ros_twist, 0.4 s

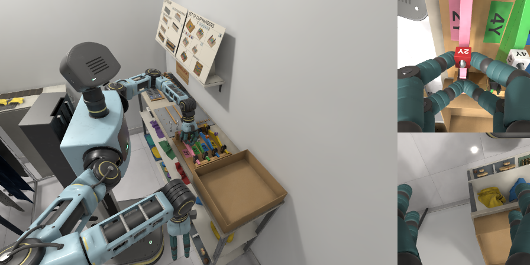R 290 -375 214, 0 0 -100, 0 100 0, 112, tips 19 -66 131, 19 66 131, -19 66 131, -19 -66 131. L 421 126 101, 4 -29 -96, 95 30 -5, 9, tips 19 12 129, 19 -13 131, -19 -4 127, -19 4 127. Base. Camera 260 -618 874, 20 71 -67, 98 -20 7

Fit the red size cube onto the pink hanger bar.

right_twist: {linear: {x: 0.000, y: 0.000, z: 0.000}, angular: {x: 0.00, y: 0.00, z: 0.00}}
right_gripper: {position: 0.112}
right_thumb: {thumb_x: 0.000, thumb_y: 0.000, thumb_z: 0.000}
right_index: {index_x: 0.000, index_y: 0.000, index_z: 0.000}
right_middle: {middle_x: 0.000, middle_y: 0.000, middle_z: 0.000}
right_ring: {ring_x: 0.000, ring_y: 0.000, ring_z: 0.000}
left_twist: {linear: {x: -0.001, y: -0.002, z: -0.005}, angular: {x: 0.00, y: 0.00, z: 0.00}}
left_gripper: {position: 0.012}
left_thumb: {thumb_x: 0.000, thumb_y: 0.098, thumb_z: 0.066}
left_index: {index_x: 0.000, index_y: -0.135, index_z: 0.155}
left_middle: {middle_x: 0.000, middle_y: -0.113, middle_z: 0.123}
left_ring: {ring_x: 0.000, ring_y: 0.112, ring_z: 0.121}
cmd_vel: {linear: {x: 0.000, y: 0.000}, angular: {z: 0.000}}
